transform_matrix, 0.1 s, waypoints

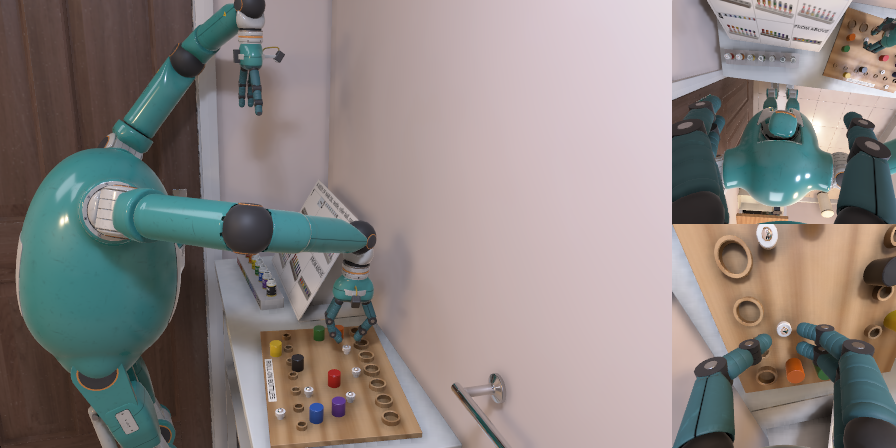R 474 -365 60, -7 2 -100, -97 25 7, 26, tips 0 -22 145, 12 21 146, -12 21 146. L 339 -4 529, 0 0 -100, 0 -100 0, 126, tips 0 75 145, 12 -74 147, -12 -74 147. Base. Camera 30 -1487 723, 32 89 -32, 94 -33 3
right matrix: -0.252 -0.966 -0.066 0.474 -0.968 0.251 0.022 -0.365 -0.004 0.069 -0.998 0.060; gripper: 0.026; thumb: 0.000 -0.022 0.145; index: 0.012 0.021 0.146; middle: -0.012 0.021 0.146
left matrix: 1.000 -0.001 0.004 0.339 -0.001 -1.000 0.000 -0.004 0.004 0.000 -1.000 0.529; gripper: 0.126; thumb: 0.000 0.075 0.145; index: 0.012 -0.074 0.147; middle: -0.012 -0.074 0.147
base: 0.000 0.000 0.000

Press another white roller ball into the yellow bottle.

right matrix: -0.252 -0.966 -0.065 0.473 -0.968 0.251 0.022 -0.365 -0.005 0.069 -0.998 0.042; gripper: 0.025; thumb: 0.000 -0.021 0.145; index: 0.012 0.020 0.146; middle: -0.012 0.020 0.146
left matrix: 1.000 0.001 0.007 0.340 0.001 -1.000 -0.001 -0.005 0.007 0.001 -1.000 0.528
